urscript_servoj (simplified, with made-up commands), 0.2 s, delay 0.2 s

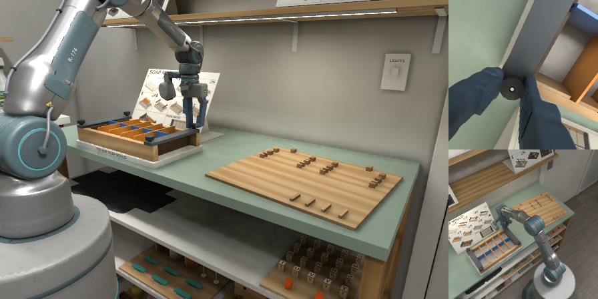R joints 9 30 90 0 59 -4, 607 -92 97, 0 0 -100, 9 100 0, 26. Torso joints 104. Base. Camera -398 -600 359, 89 34 -30, 35 -94 1
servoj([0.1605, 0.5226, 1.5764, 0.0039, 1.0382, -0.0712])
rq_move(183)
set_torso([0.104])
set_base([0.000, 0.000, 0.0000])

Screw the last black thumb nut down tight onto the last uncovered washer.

servoj([0.1672, 0.5421, 1.5415, 0.0022, 1.0484, 0.8060])
rq_move(255)
set_base([0.000, 0.000, 0.0001])
